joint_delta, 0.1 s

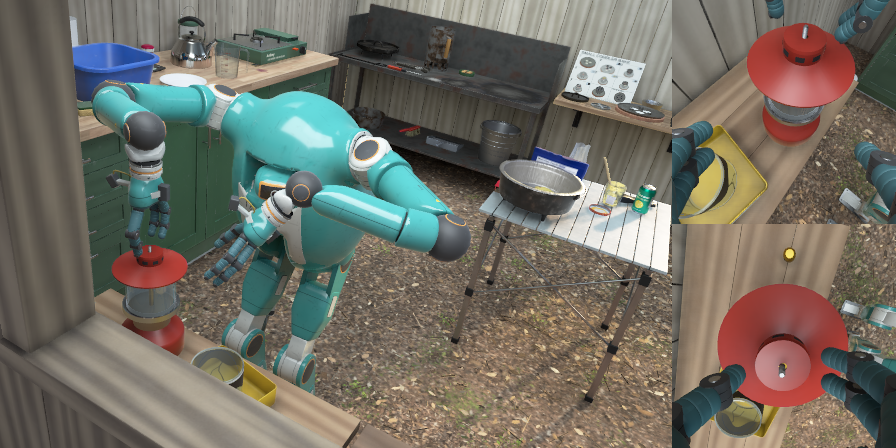R joints 114 38 -72 77 100 -98 -133, 525 -28 277, 0 -1 -100, -95 -30 0, 60, tips 0 -39 145, 12 37 146, -12 37 146. L joints 72 74 -41 130 -99 60 -71, 462 102 255, 39 -55 -73, -82 -57 0, 113, tips 0 66 146, 12 -64 147, -12 -64 147. Torso joints 446. Base. Camera 1249 728 912, -79 -38 -48, -49 86 13

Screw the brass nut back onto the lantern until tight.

R495548514509504480465490t500508500i500492500m500492500 L501499500500500501501499t500500500i500500500m500500500 B500500500
